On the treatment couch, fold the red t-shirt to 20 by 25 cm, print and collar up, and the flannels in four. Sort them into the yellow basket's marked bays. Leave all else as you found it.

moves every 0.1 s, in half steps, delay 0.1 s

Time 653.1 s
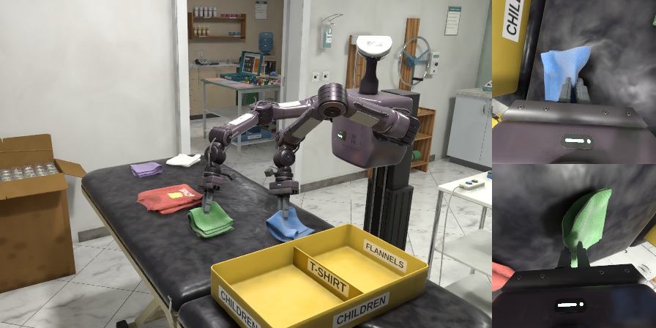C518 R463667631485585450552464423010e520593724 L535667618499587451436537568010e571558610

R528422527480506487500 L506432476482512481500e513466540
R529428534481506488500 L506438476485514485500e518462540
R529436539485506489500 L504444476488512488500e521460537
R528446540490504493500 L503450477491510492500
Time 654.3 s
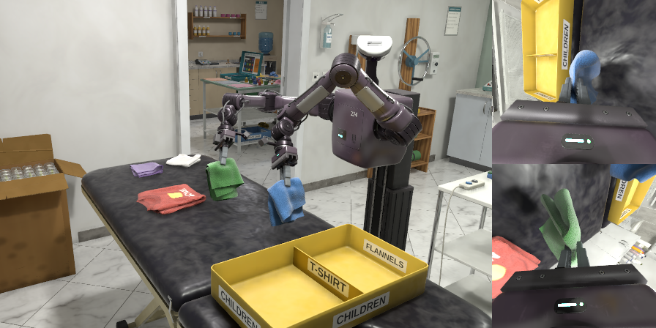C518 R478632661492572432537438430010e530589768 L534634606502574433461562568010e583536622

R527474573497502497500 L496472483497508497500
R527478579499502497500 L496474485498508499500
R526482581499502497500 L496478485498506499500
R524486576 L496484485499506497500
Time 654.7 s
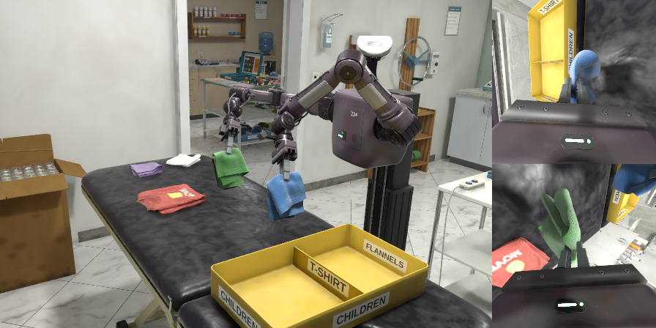C518 R484627677492571430535437431010e540587781 L533628603499573432467564569010e586533621

R522492570500502500500 L495488487501506498500
R519496558 L496492489500504500500
R514496543 L499494493
R509496524499500497500 L500496496500502500500
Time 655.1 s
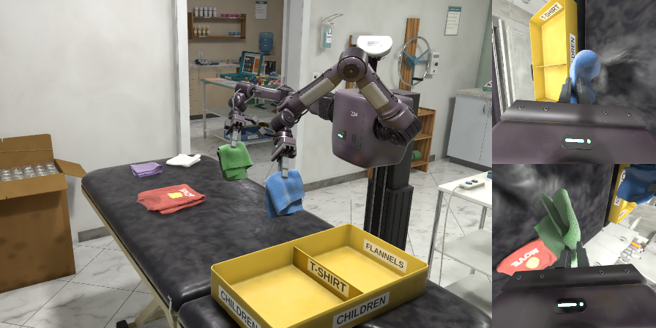C518 R488625693491571430534436431010e551587791 L531625601497573432470564570010e588532620

hold
hold
hold
hold
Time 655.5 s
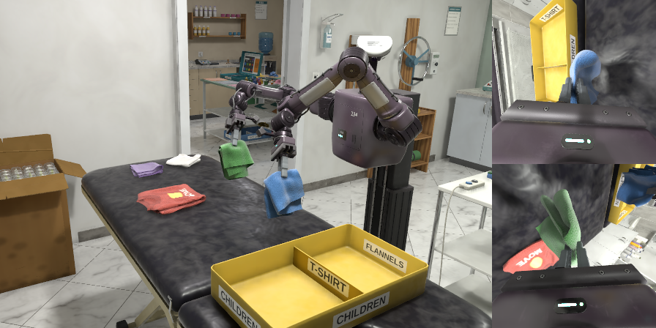C518 R489625696492571430533436431010e553586792 L531625600497573432470564570010e588532620

hold
hold
L504500500
hold
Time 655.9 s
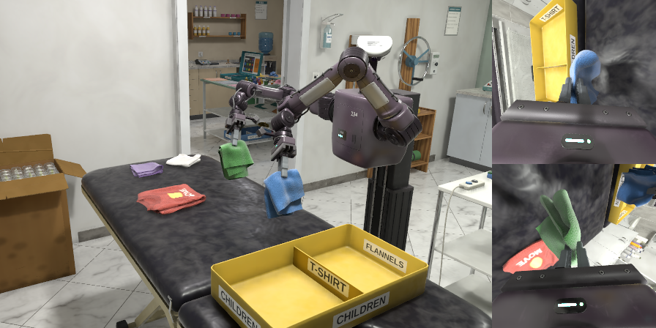C518 R489625696491571430533436431010e553586792 L531625600497573432470564570010e588532620

hold
hold
hold
hold
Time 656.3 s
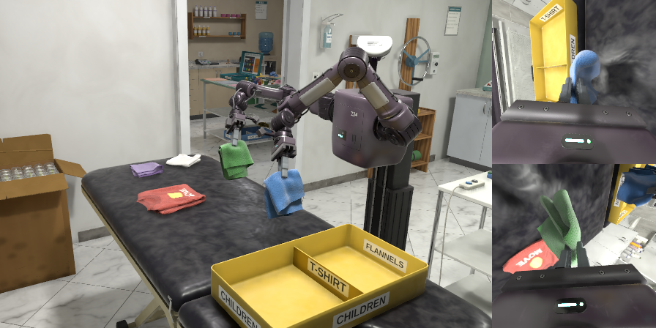C518 R489625696491571430533436431010e553586792 L531625600497573432470564570010e588532620

hold
hold
hold
hold
hold
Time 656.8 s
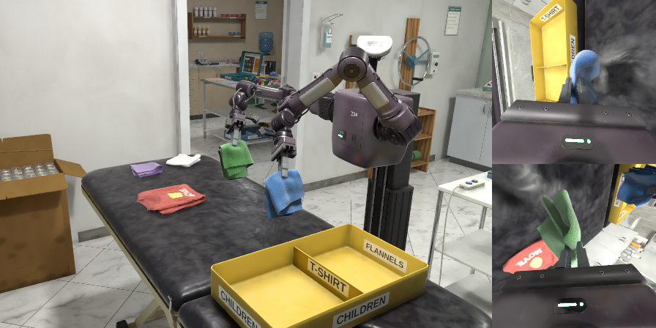C518 R489625696492571430533436431010e553586792 L531625600497573432470564570010e588532620

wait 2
B499503500
B498509501
B497519503
B495529505
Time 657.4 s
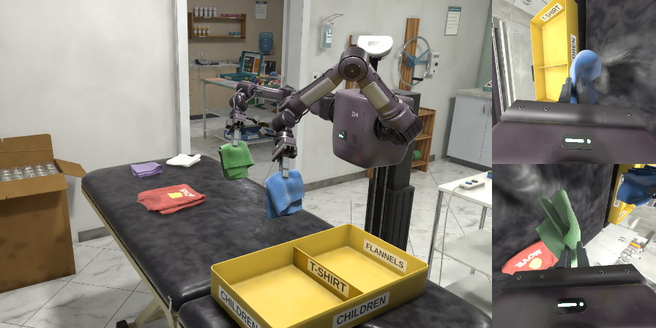C518 R490625695492571430533435431010e554586791 L532625599497573432470565570010e589532618

B494537506
B492545507
B491552508
B490557509
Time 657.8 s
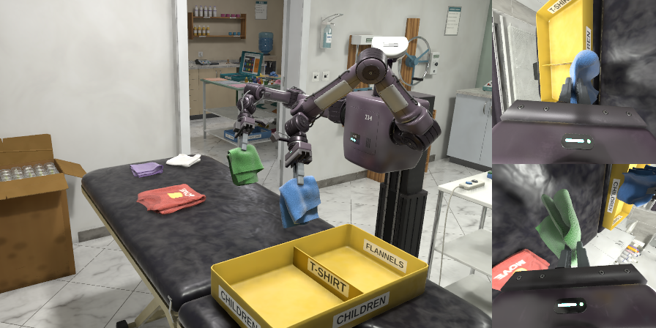C518 R500625676493571430535436432010e560586776 L544625581498573432469564570010e599531603

B489560509
B488564510
B488566511
B488566511
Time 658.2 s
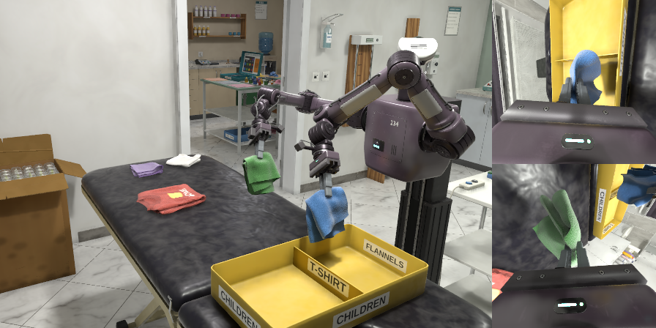C518 R515625649495571430536436433010e573586751 L562625555500573432467564569009e616531580

B488565510
B489563510
B490560509
B490555509
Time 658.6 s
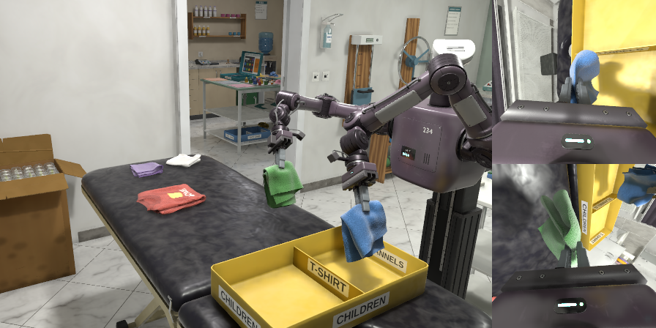C518 R533625621497571430538436434010e587586725 L583625528502573432465564568009e635532556

B491549508
B493542507
B494535505
B495525504
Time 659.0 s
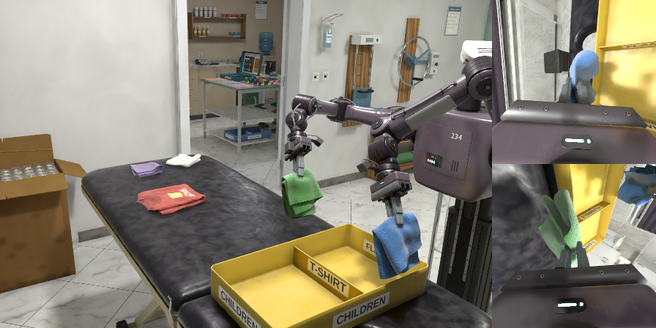C518 R546625600499571430540436435010e598586704 L598625509504573432463564567009e651532537

B497516502
B499507501
hold
hold
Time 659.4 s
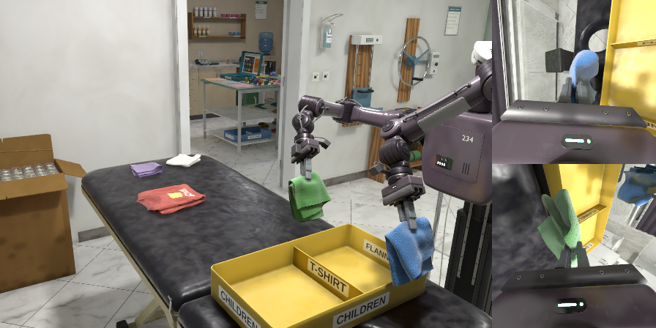C518 R550625595499571430540436435010e603586697 L603625504504573432463564567009e657532530

hold
hold
hold
hold
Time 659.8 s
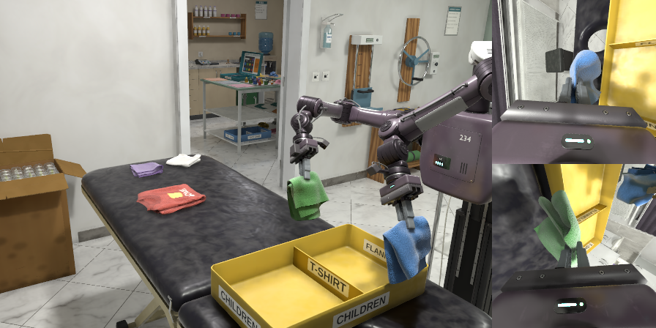C518 R549625595499571429540436435010e603586698 L602625505504573432463564567009e657532530

hold
R502500501
hold
hold
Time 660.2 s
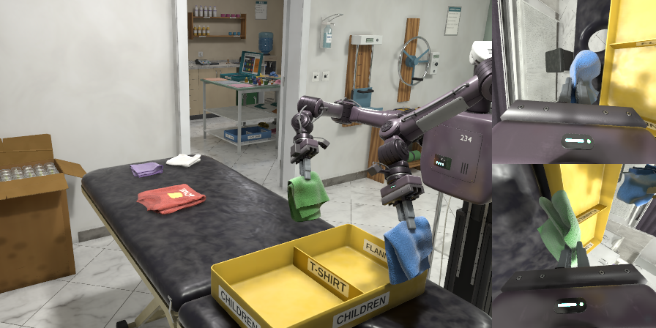C518 R549625595499571429540436435010e603586697 L602625505504573432463564567009e657532530

hold
hold
hold
hold
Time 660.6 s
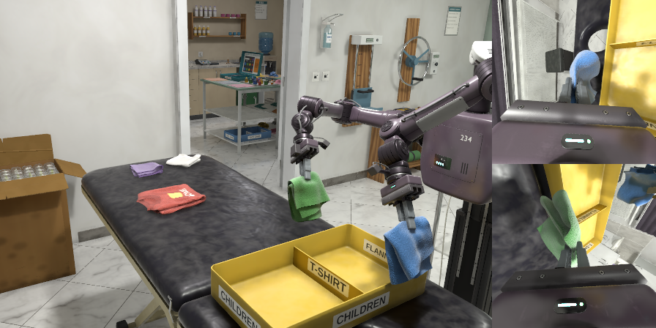C518 R549625595499571429540436435010e603586697 L602625505504573432463564567009e657532530

hold
hold
hold
hold
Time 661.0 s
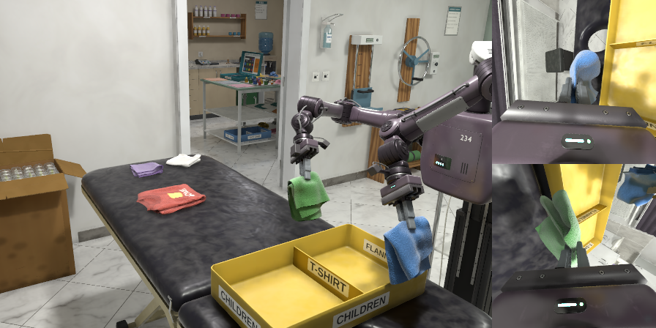C518 R549625595499571429540436435010e603586697 L602625505504573432463564567009e657532530

hold
hold
hold
hold
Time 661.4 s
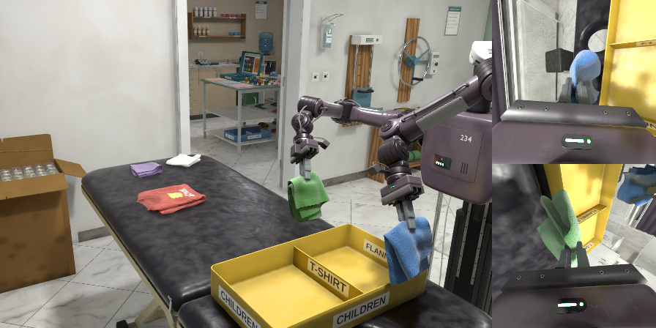C518 R549625595499571429540436435010e603586697 L602625505504573432463564567009e657532530

hold
hold
hold
hold
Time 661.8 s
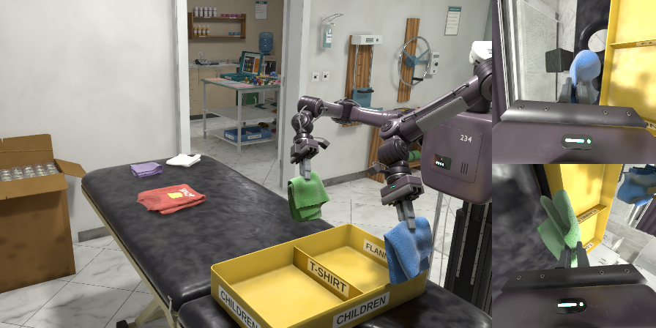C518 R549625595499571429540436435010e603586697 L602625505504573432463564567009e657532530

hold
Le501496518
Le503492534
L508500497e503492528
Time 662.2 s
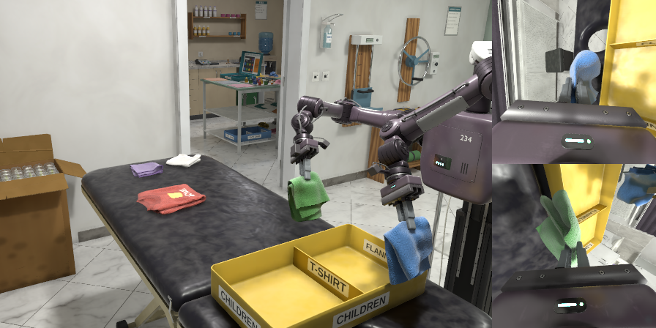C518 R549625595499571429540436435010e603586697 L602625504504573432463564567009e657531531

L521506483500496500500e502498496
L532516472500494500500
L528534475500494500500
L516548489498496499500
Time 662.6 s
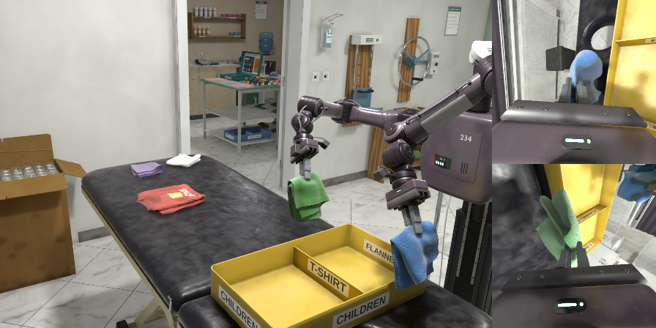C518 R549625595499571429540436435010e603586698 L606628501506573432461564566009e658530532

L499556513496498498500
L485556530494500499500
L477548544494500498500e447558521
L472538551496500498500e448566510
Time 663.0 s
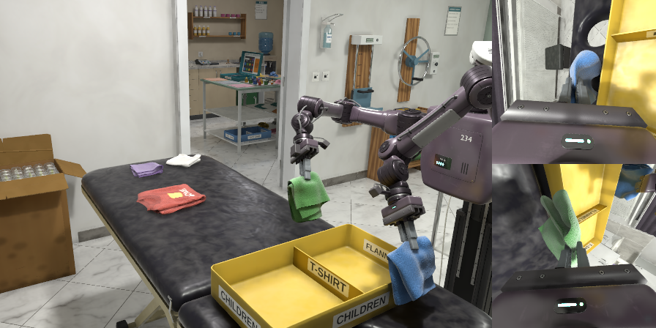C518 R549625595499571429540436435010e603586698 L605640504508571430461567563009e650537533

L472538549e451568507
L484528532e467548505
hold
hold
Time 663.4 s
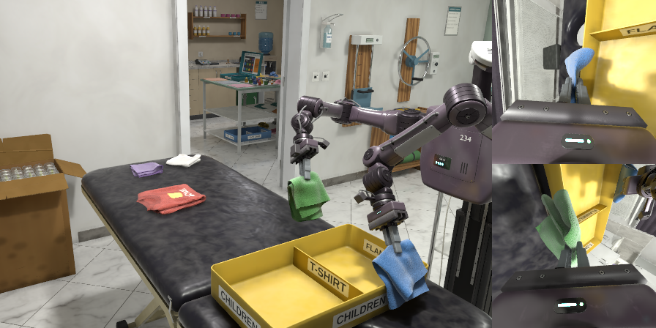C518 R549625595499571429540436435010e603586697 L599647513509570429462568563009e641549534

hold
hold
L503500499
hold
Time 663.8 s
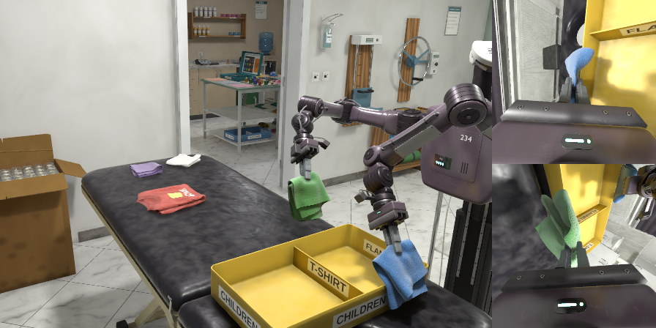C518 R549625595499571429540436435010e603586698 L599647513508570429462568563009e641549534

L503500499
hold
hold
hold
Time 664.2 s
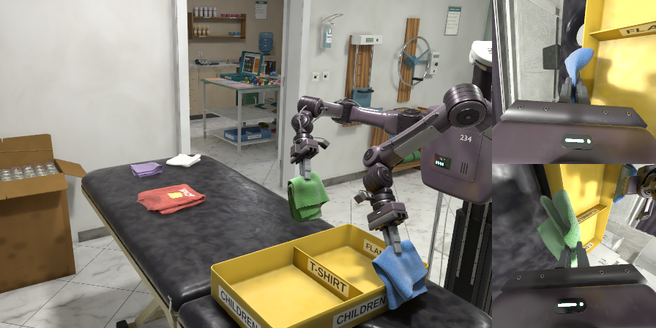C518 R549625595499571429540436435010e603586698 L599647513508570429462568563009e641549534

hold
hold
hold
hold
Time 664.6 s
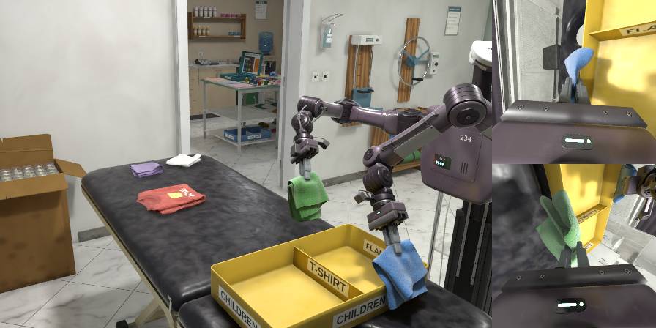C518 R549625595499571429540436435010e603586698 L599647513508570429462568563009e641549534

hold
hold
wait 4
L496510509507500505500
L489522521515500511500
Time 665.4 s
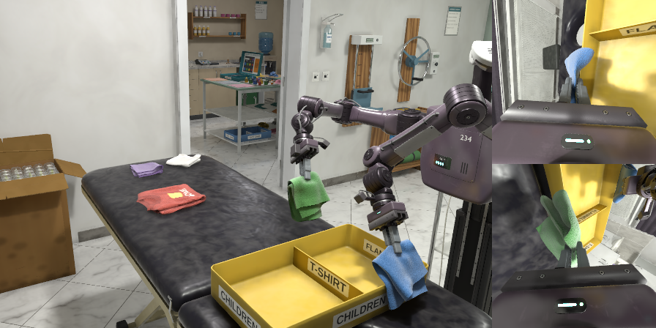C518 R549625595499571429540436435010e603586698 L599647513508570429462568563009e641549534

L485534530520500515500
L482544536522500516500
L481548533517500512500
L482548531509502508500
